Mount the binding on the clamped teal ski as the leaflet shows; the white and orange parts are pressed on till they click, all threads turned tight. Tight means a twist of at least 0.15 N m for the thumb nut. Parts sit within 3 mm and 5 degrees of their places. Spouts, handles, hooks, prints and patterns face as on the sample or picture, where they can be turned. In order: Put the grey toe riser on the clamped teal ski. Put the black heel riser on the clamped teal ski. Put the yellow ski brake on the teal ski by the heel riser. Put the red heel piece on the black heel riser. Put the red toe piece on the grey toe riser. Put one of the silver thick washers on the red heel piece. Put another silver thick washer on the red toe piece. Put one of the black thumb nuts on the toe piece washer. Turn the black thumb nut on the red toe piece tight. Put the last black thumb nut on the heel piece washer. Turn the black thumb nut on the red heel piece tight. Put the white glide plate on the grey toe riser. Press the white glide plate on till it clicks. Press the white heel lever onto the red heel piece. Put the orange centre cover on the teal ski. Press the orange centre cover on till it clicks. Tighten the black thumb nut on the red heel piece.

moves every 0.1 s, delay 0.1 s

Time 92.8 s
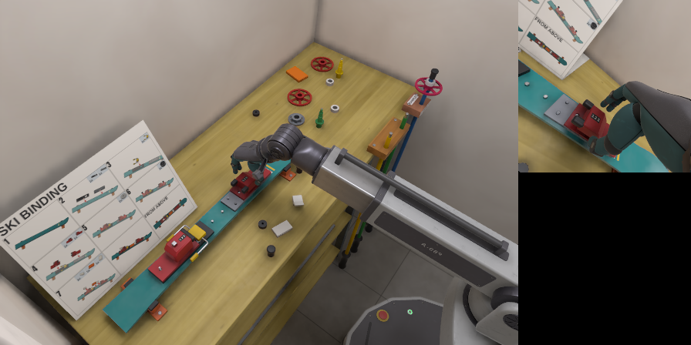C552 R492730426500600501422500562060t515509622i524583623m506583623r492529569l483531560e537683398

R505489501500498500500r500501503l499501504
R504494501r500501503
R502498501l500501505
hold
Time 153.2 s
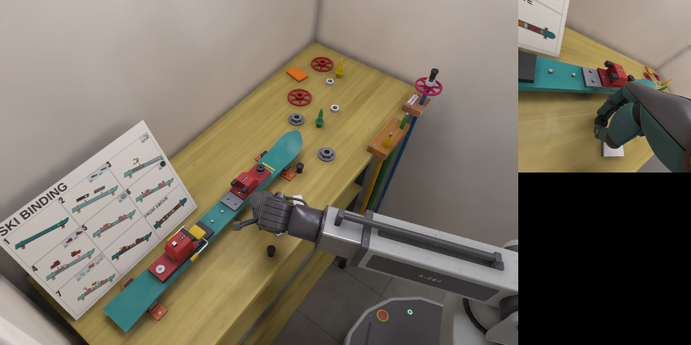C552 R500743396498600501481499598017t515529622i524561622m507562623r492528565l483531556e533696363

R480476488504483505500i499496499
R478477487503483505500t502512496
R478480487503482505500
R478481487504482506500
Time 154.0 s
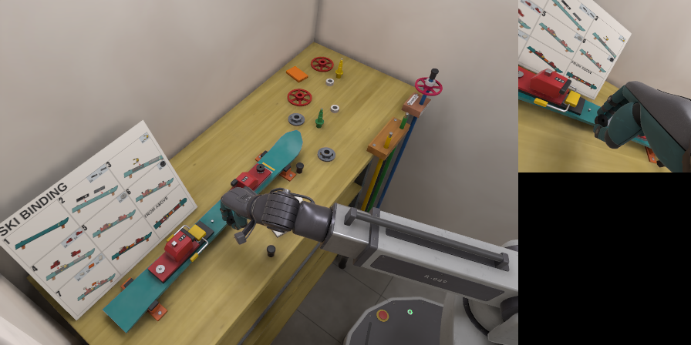C552 R481724385481598507436482575016t516530622i523561622m506562623r492528565l483531556e535685357

R479486488504483504500
R479487488504483504500
R478488487505482505500t500511496
R478489487505482504500
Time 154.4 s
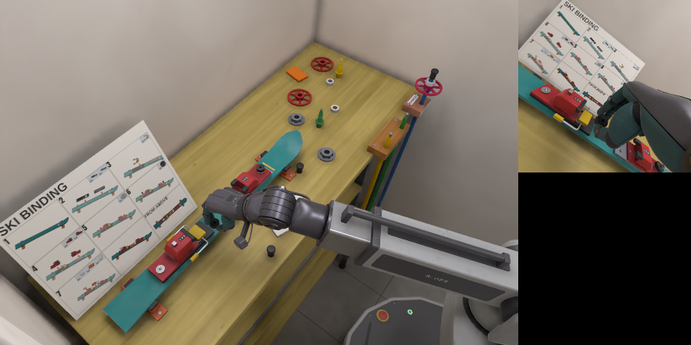C552 R471718379473596508420474554016t516530622i523561622m506562623r492528565l483531556e533682357

R478490488505483503500
R478491488504483502500
R478493487504482500500
R477494487504482498500
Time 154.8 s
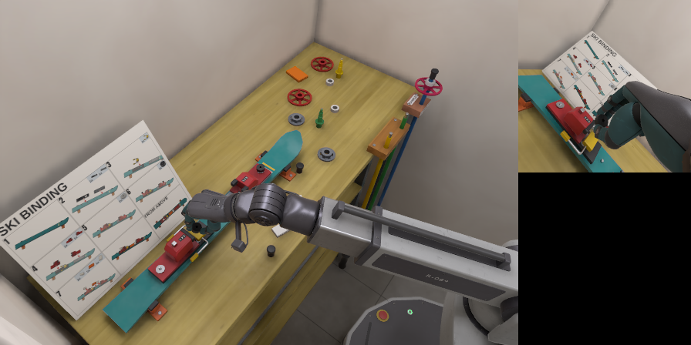C552 R460713372468595507409468526016t515530621i523561622m506562623r492528565l483531556e526680359

R477496488503483496500
R477499488503483495500
R477501488503482494500
R477505488502482493500
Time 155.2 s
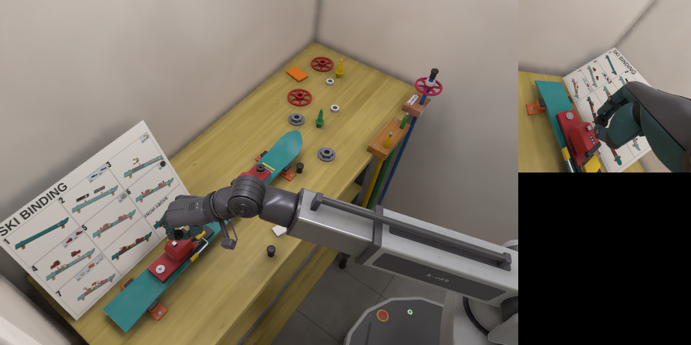C552 R450712366474596505403474499016t515530621i523561622m506562623r492528565l483531556e514676362

R477510488501482492500
R478519488501483491500
R480526490501485491500
R483530493499489490500
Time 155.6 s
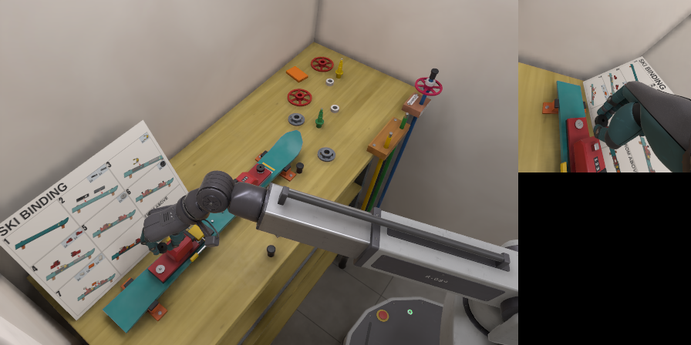C552 R442719361484599503404485477016t515530621i523561622m506562623r492528565l483531556e502676364

R488530495499492489500
R493522497499495491500
R497515500499498494500
R499507501
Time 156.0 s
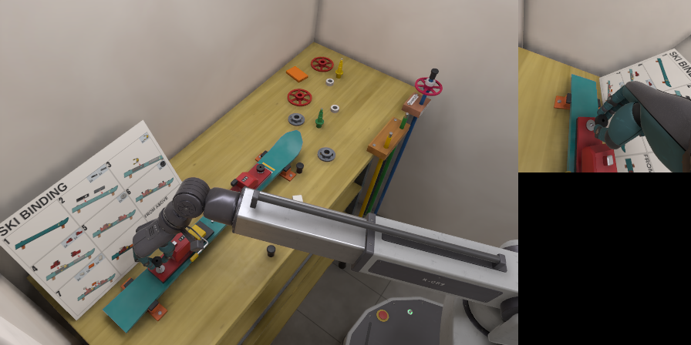C552 R438730359498600500406498467016t515530621i523561622m506562623r492528565l483531556e489683366

R500502501500500499500
hold
hold
hold
Rt499511497
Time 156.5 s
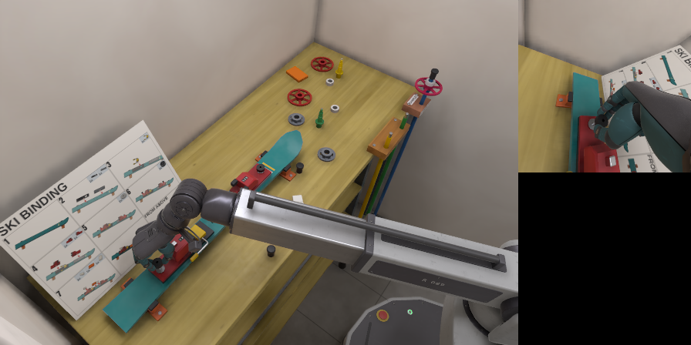C552 R438731359500600500406500467016t515530621i523561622m506562623r492528565l483531556e487684366

R500499501
hold
hold
hold
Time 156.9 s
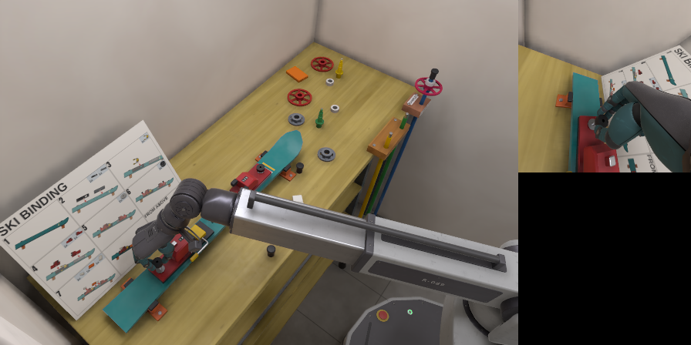C552 R438731359500600500406500467016t514530622i523560622m506562623r492528565l483531556e487684366

hold
Rt502511497m500492497
hold
hold
R501501501
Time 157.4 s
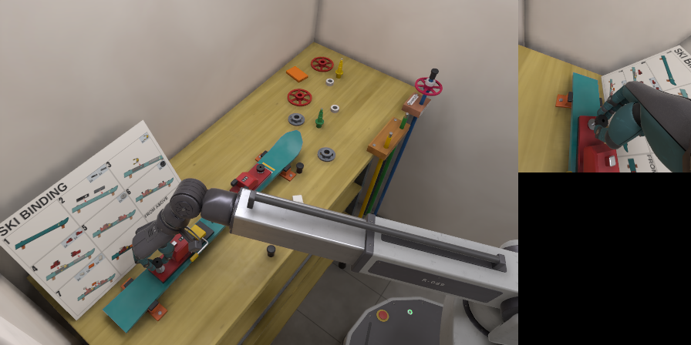C552 R438731359500600500406500467017t514530622i523560622m506562623r492528565l483531556e487684366

R501503500
R501504499
R501505499
R501505500
